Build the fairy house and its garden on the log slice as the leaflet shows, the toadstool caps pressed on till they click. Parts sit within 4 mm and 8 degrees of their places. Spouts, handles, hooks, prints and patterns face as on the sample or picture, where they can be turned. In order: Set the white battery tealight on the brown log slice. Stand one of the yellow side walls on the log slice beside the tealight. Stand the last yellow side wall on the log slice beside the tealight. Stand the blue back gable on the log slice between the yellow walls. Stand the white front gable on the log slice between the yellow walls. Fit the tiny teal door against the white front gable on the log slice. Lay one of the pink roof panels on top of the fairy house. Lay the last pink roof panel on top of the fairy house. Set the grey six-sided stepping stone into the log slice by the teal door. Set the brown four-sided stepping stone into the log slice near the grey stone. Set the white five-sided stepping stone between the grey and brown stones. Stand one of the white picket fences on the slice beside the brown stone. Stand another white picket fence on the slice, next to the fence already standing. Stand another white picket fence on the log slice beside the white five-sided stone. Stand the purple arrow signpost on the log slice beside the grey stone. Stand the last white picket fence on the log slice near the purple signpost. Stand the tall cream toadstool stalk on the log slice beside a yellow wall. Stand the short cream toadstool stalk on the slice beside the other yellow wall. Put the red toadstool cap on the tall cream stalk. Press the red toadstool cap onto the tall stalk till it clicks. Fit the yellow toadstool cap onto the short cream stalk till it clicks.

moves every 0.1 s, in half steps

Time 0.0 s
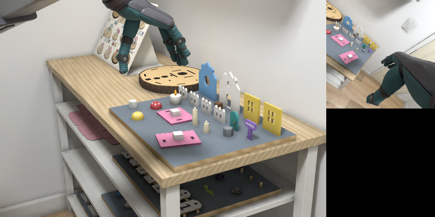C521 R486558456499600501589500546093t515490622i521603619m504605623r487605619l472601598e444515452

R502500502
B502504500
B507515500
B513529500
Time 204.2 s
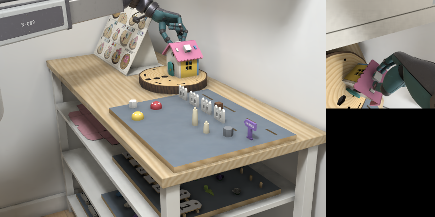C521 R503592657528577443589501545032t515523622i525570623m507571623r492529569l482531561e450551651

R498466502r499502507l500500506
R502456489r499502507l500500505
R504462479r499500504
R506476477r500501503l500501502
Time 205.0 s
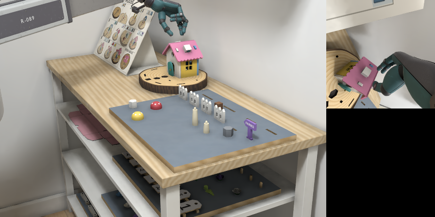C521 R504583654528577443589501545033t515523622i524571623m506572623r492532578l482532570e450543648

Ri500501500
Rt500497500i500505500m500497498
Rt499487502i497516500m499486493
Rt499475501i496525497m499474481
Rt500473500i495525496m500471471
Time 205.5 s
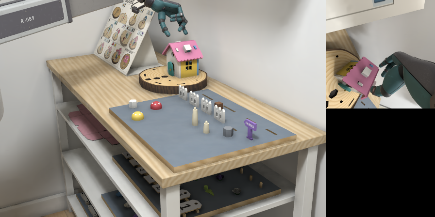C521 R504583654528577443589501545046t515511624i521587623m505557615r492532578l482532570e450543648

Rt500479498i494517496m501480473
Rm501492485
Rm500497492
hold
R501498496t501502500i500499501
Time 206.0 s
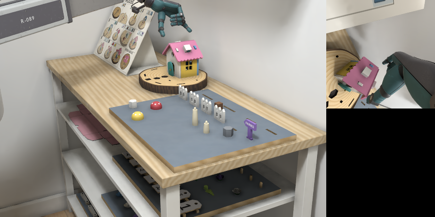C521 R504583654528577443589501545065t514490622i515603619m506537588r492532578l482532570e450543648

R506494477t501506500i500495502
R510492453504502499500t500509500i500492502
R513496428510506498500t500510500i500491503
R517502407515508495500t500510500i500491502
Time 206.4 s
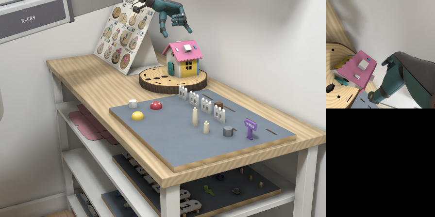C521 R505582647528578444590500544054t515497622i516597620m506536587r492532578l482532570e451542639

R519506397521512492500t500511500i500493502
R519508395525516491500t500511500i500492501
R519512395527518493500t500509500i500491501
R518514393529518492500t500506500i499490501
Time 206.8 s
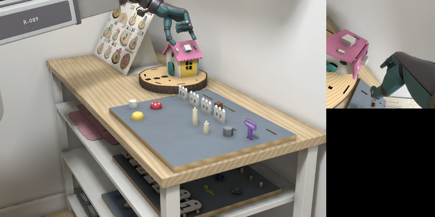C521 R509584625527585455593488534036t515510622i516587623m506536587r492532578l482532570e452544615

R519514395528518495500t500505500i499491501
R519514395526518495500t500504500i500495500
R521516394528518495500t500504500i500500499
R519516397528518497500t500499500i500502500
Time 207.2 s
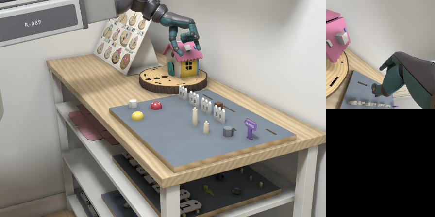C521 R513588600526593474596478515025t515517622i515578623m506536587r492532578l482532570e453548592

R519516395526518497500t500500499
R519518395526520497500t500501500
R521520394526520499500t500501500i500503500
R519520397527520501500t500507499i500496500m501499498r500499498l501500499
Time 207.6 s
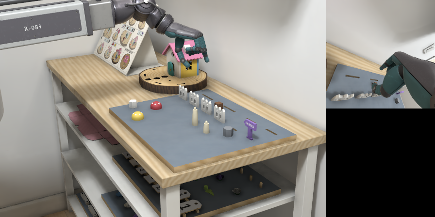C521 R517592577524597490597475495025t515518622i515580623m506536587r492532578l482532570e455551570

R519520397527520501500t500501500i500502500m501500500r500499500l500500501
R519520397527520501500i500501500
R521520396525520503500i500501500m500500501
R519522397525520503500i499500500
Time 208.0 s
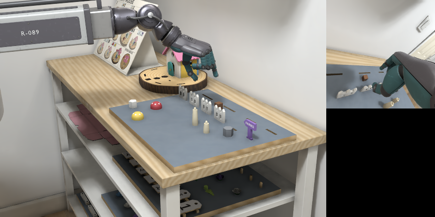C521 R521596555522597507595480476024t515519622i515580623m507536587r492531579l482532571e458554550

R519524397525520505500r500500499
R520524399525520505500
R522524398525520505500
R522526398524518508500i501500500
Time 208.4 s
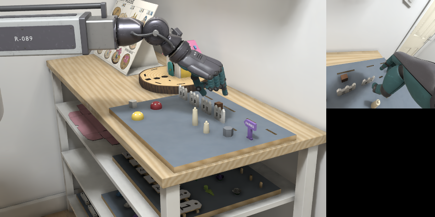C521 R525601535521595522591489461024t515519622i514580623m507536587r492531578l481532571e463557529

R520530401522516508500t500506499i501499500m500500499r500500499l501500500
R521532406518514507500t501514497i501490500m500499496r500499496l501500497
R519534427509508504500t500499500i500502500m499500500r499500500l500501500
R515536452502504502500i500501500r500500501l500501501
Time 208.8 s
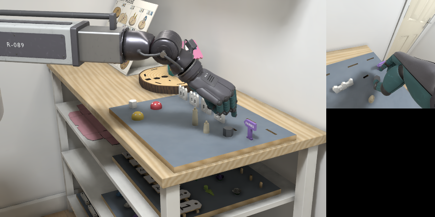C521 R530609513519592535586502450013t516527621i516575623m506536585r491531576l482532569e470562511

R511530482500502500500t499495502i499498500m500501502
R508520500t500497501i500498500
R503512506t500498500
hold
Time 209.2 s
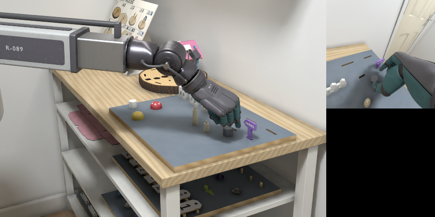C521 R531613510519592535586502449021t515520622i515575623m506536587r492531578l482533570e472566509

hold
hold
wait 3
R501500504
hold
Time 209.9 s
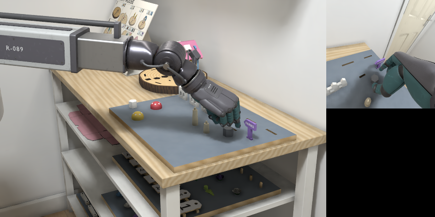C521 R531613511519592535586502449022t515519622i515576623m506536587r492531578l482533570e471566509

hold
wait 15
R503510504t500503500i499496500
R505518507500498500500t500505500
R506520509i500497500
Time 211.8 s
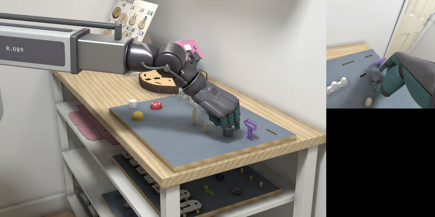C521 R531615511519592535586502449020t515520622i515574623m506536587r492531578l482533570e472567510

R505518507
R503514506
R503508506
R503504504
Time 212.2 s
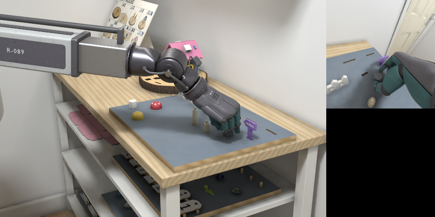C521 R532618513519592535586502450016t515524622i515572623m506536587r492531578l482533570e473570511

hold
hold
Rt500501500i500494500
Rt500504500i501491499
Rt500508500
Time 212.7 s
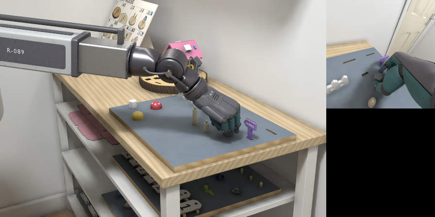C521 R532619513519592535586502450014t515524622i515569623m506536587r492531578l482533570e473570511

Rt500505500
Rt500501500i499502500
Rt500505498i500497499m500499499r500500498l501500500
Rt501512496i501489498m500498496r500499496l501499497
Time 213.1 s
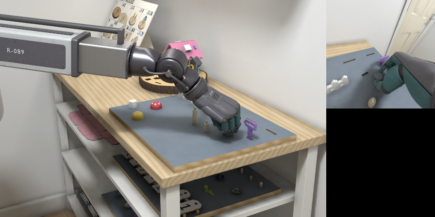C521 R532619513519592535586502450008t515528622i515565622m506536587r492531578l482533570e473570511

Rt502517494i503484496l502499496
Rm500498496r500499496l502499496
Rt502516495i503483496m500498496r500499496l502499496
Ri502484496m500498496r500499496l501499496
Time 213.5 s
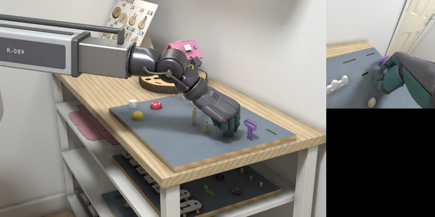C521 R532619513519592535586502450003t515531621i517564623m506534581r492530574l483531565e473570511

Rm500499496r500499496l501499496
Rt502517494m500499496r500499496l501499496
R500498502i501485496m500499496r500499496
R499484504m500499496r500499496l500500498
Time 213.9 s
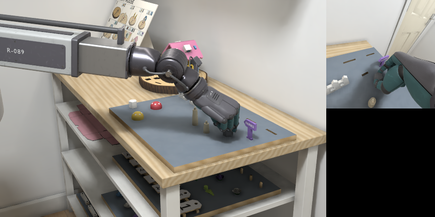C521 R532618513519592535586502450002t515530622i517563622m506532576r492528569l484530560e473570511

R498470513m501499496r500499496
R489464539
R476464568m500500497r500500497l500501499
R470470587500502500500
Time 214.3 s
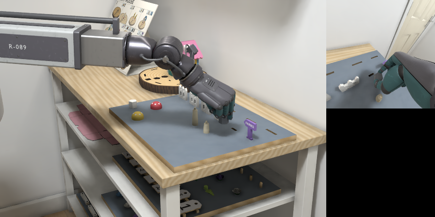C521 R529611521519592535586501450002t515530622i516562622m507531572r492528567l483530558e469564518

R467478594
R468484598500502500500m500501498r500501498l501501500
R468488600500502500500
R466490600
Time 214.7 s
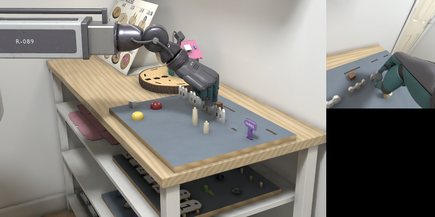C521 R522607542520592534585501448003t515530622i516562622m507532570r492528565l483531557e461560536

R466492598500502500500t503518494r499500498
R466494600
R468496600502502502500
R468498600
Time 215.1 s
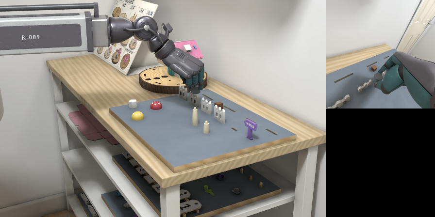C521 R515605562521592534584500446003t516530622i516562622m507533570r492528565l483531557e454559554

R468498598
R468498598500502500500
R468500600
R468502600
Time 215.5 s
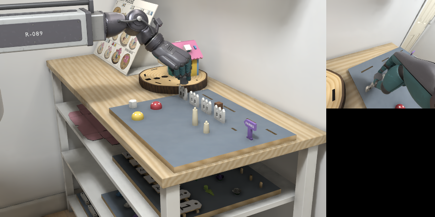C521 R507605584522592533583500445003t516530622i516562622m507533570r492528565l483531557e447559572

R468502598502502502500
R468504598
R468504600500502500500
R470506599
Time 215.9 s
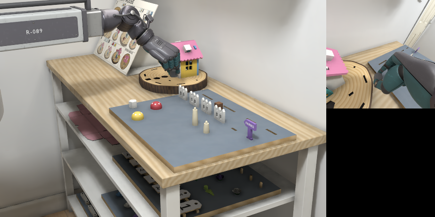C521 R499605606522592533582501443003t516530622i516562622m507533570r492528565l483531557e442559591

R469508597
R470510599
R473514595502502502500
R483524574
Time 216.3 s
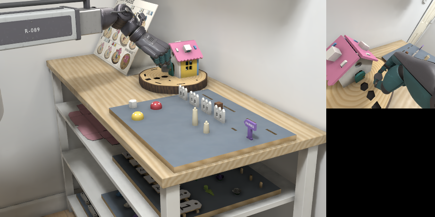C521 R491608630523592532582500442003t516530622i516562622m507533570r492528565l483531557e437561610

R495530550
R502526524
R503518507
R504510499
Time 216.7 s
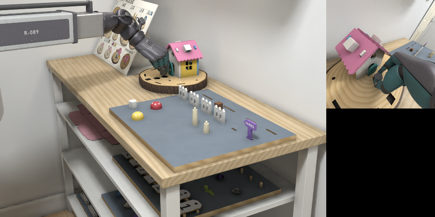C521 R491613638523592533581501442003t516530622i516562622m507533570r492528565l483531557e437566616

hold
hold
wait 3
R502498498
hold
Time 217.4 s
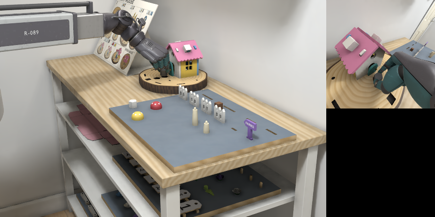C521 R491614637523592533582501442003t516530622i516562622m507533570r492528565l483531557e437566616

R502500498
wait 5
R504502499
R506504501498498500500
R509506502
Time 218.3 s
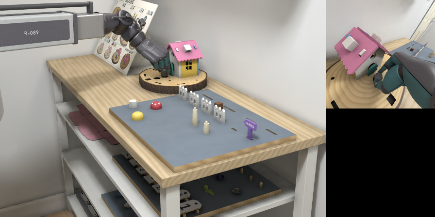C521 R491614637522592533582501442003t516530622i516562622m507533570r492528565l483531557e438566616

R506506501500498500500
R502508500t501518494
R500508498
R502510498
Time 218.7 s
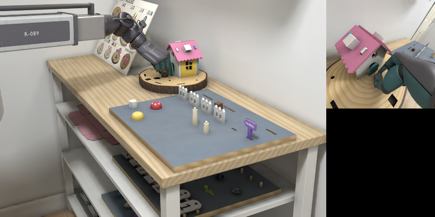C521 R492616638522592533582500443003t515530622i516562622m507533570r492528565l483531557e438568616

R502512498
R502512500
R502508500
R502500500
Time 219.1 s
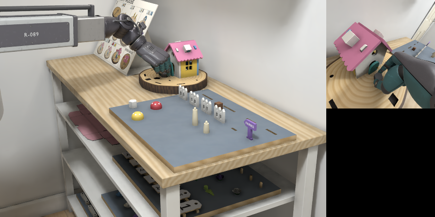C521 R491617637522592533582500443003t515530622i516563622m507533570r492528565l483531557e438569616

hold
hold
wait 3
Rt501511497i501490498
R502502500t500503499i500498499r500500499l500499500
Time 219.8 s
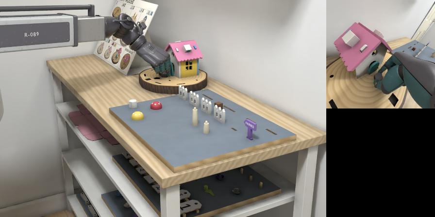C521 R492617638522592533582500443003t515529622i516563622m507533570r492528565l483531557e438569616

Rt500499500i500501500r501500500l499500500
R502500500r499500500l500501500
Rt500499500i500500501r499500500l501501500
R502498498t500499500l501500500
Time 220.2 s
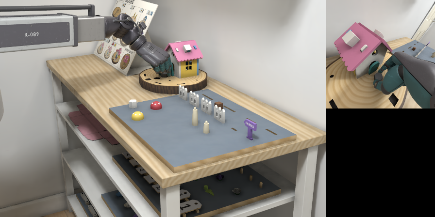C521 R492617638522592533582500443006t515528622i516565623m507533570r491528565l483532556e438569616

R502496498t500496500i499503500
R502494498t500493500i499508501m500501507r500500503l500499504
R500484492t500493500i500509500m500501506r500501506l500500509
R501470482498500500500t500496500i500506500m499502511l500501510
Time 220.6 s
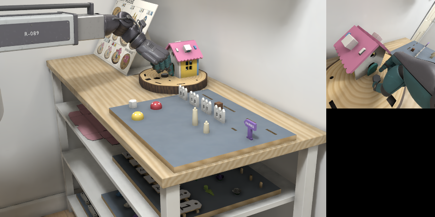C521 R491614636522592532582500443017t515521622i515573623m507533576r492529570l483531562e438567616

R514468455496504503500t500499500m499502506r500501503l500500505
R531470429495508507500m500503505r500501503l500500502
R545478412494512511500m500501503r500501503l500500502
R550482409492516514500m500501503r500501503
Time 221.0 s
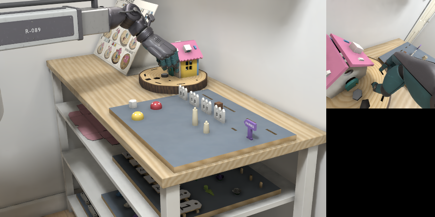C521 R498608620518594527578503438019t515521622i515574623m506536583r492530575l482531566e444561607

R550488409490516514500r500501503l500501502
R552490409488516512500m500501502r500501503l500501502
R554492408488518512500m500500502l500501504
R554494408488518512500
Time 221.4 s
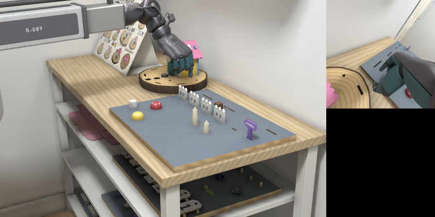C521 R509606600511598518569506428019t515521622i515574623m506536585r492531578l482532569e458556597

R554494408488518512500m500500502
R554496410488518510500
R554500410488518510500l500500501
R554502410486518511500
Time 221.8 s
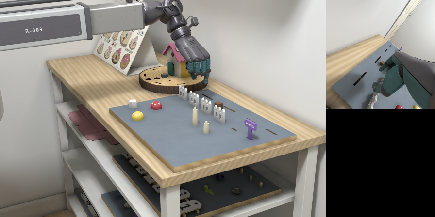C521 R521606579504600508558505419019t515521622i515574623m506536587r492531578l482532570e474554587

R556504410486516511500
R553510413487516508500
R542522429491510506500
R530530452494504501500
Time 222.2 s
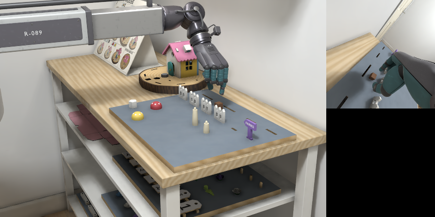C521 R531609562498600501550502414019t515521622i515574623m506536587r492531578l482532570e490557577

R516528475498502500500
R505522493
R500512500
hold
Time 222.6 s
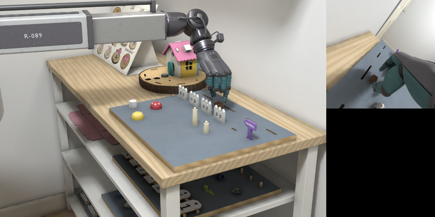C521 R532613560498600500550501413019t515521622i515574623m506536587r492531578l482532570e492561575

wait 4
R500500502
hold
hold
hold
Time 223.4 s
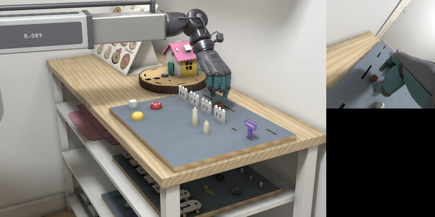C521 R532613560498600500550501413019t515521622i515574623m506536587r492531578l482532570e492561575

R500512500500502500500t500504500i500497500
R500522500500504498500t500507500i500494500
R502522500t500510500i500491500
R502518500t500507500i500495500
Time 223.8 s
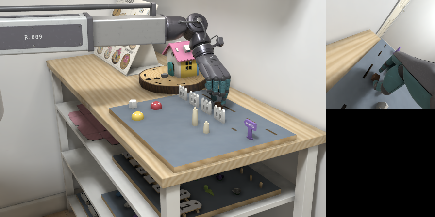C521 R532616560499600500548501412012t515526622i515570623m506536587r492531578l482532570e492564575

R500512500t501505498i501494499m500500499r500500499
R500508500t500499500i500499500m499500500
Rt500502500i500497499
Ri500504501m500500501
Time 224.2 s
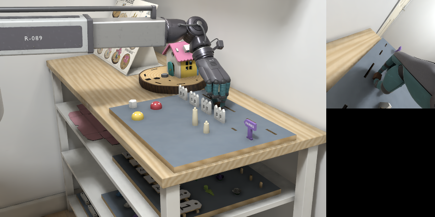C521 R532618560499600500548501412005t515530621i515564622m506536586r492531578l482532570e492566575

Rt500501500i500502500
Rt501506498i501494499m501499498r500499498l501500499
Rt501513495i502484497m500498496r500499496l501499496
Rt501516494i502483496m500498496l502499496
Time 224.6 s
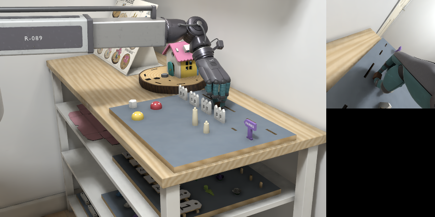C521 R532618560499600500548501412001t516533621i516563622m506535585r492531577l482532569e492566575

Rm500498496r500499496l502499496
Rt502518494i503483495m500498496r500499496l501499496
Rm500499496r500499496l501499496
Rt502517494m500499496r500499496l501499496
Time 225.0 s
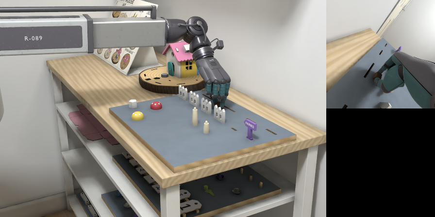C521 R532618560499600500548501412000t515534621i516563622m506533580r492530572l483530563e492566575

R500498500m500499496r500499496l501500497
R499486504i502482495m501499496r500499496
R497474515m501499496r500499496l500500498
R489472541m500499496r500499496l500500498
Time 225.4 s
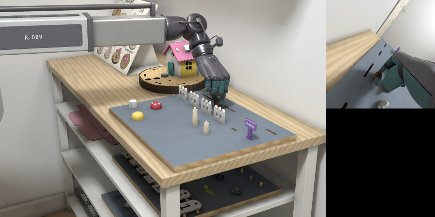C521 R531616561499600500548501412000t515534621i516563622m507532576r492529569l484530560e491563577

R482472568500502500500
R473478584t502514495i502485496m500500497r500500497l500501499
R466482590500502500500t502513496i502487497
R460484591500502500500t502511496i502488497m500501498r500501497
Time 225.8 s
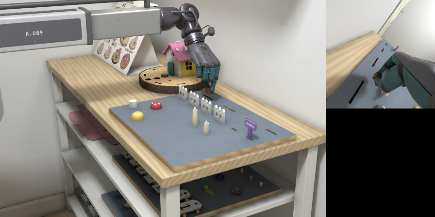C521 R526611577499600500547500412000t515534621i516563622m507532572r492528566l483530557e486559592

R458486589500502500500i502489497m500501498
R451490587500502502500t501510497i501490498
R446492583500502502500t501512496i501488497
R442494580500504500500t502516494i503483496m500500501
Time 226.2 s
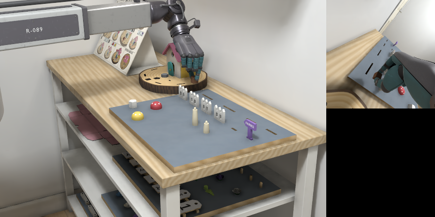C521 R514608598500600499545499411000t515534622i516563622m507533570r492529564l483531557e477557609

R437494577
R432496572500502502500
R429498568500502502500t501513496i501488497m500500499
R427500565t501510497i500491498
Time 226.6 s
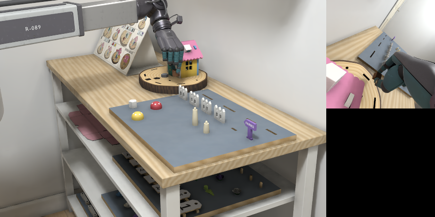C521 R499607615500600499543499410000t515533622i517562622m507533570r492529564l483531557e464556623

R422500561500502500500t501508498i500494499
R422504560500504500500t501507498i500496499m500500502l501500502
R425510555t501506498i500498499m500500504r499501501l501500504
R442522539t501505499i500498500m500501506r499501503l500500505
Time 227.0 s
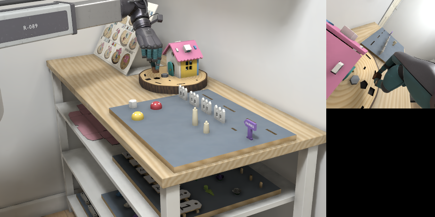C521 R481607628501600498542498409000t515533622i516563622m507533572r492529565l483531558e449557634

R464530523t501505498m500501506r499501504l500500506
R486526511t501509497i501494499r500500502l500500504
R498518502t501510496i501492498m500500499r500500498l501500500
Rt501511496i501490498m500499496r500499496l501500498
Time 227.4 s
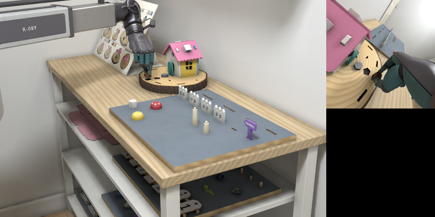C521 R476612632501600498542498409000t516533622i516563622m507533577r492530570l483530562e445562637

Rt501512496i501488497l501500497
Rt502516494i503483495m500499496r500500496
Ri503482495l501501498
Rt502517493m500500497r500500497
